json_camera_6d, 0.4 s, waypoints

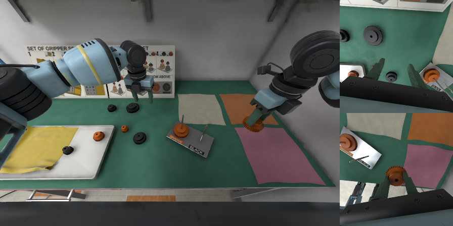R 288 23 379, 0 66 75, 94 -26 23, 37. L -125 -63 542, 0 67 74, 98 13 -12, 63. Base. Head 0 49. Camera 1312, 0 -66 -75
{"right": {"position": [0.288, 0.023, 0.379], "rotation": [-0.348, -0.704, 0.619, 0.937, -0.262, 0.229], "gripper": 0.037}, "left": {"position": [-0.125, -0.063, 0.542], "rotation": [0.175, -0.733, 0.658, 0.985, 0.128, -0.120], "gripper": 0.063}, "base": [0.000, 0.000, 0.000], "head": [0.001, 0.849]}

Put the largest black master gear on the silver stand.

{"right": {"position": [0.288, 0.022, 0.378], "rotation": [-0.348, -0.704, 0.619, 0.937, -0.262, 0.229], "gripper": 0.000}, "left": {"position": [-0.225, -0.075, 0.627], "rotation": [0.175, -0.738, 0.651, 0.985, 0.129, -0.119], "gripper": 0.063}, "base": [0.000, 0.000, 0.000], "head": [0.000, 0.848]}
